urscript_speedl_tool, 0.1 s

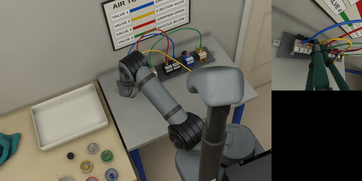R -163 1289 1042, 3 59 81, 2 -81 59, 15. Base. Camera 1403, -10 81 57, 99 13 0

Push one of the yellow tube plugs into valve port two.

speedl(in_tool([0.000, 0.000, 0.000, 0.00, 0.00, 0.00]), a=5)
rq_move(243)
set_base([0.000, 0.000, 0.00])
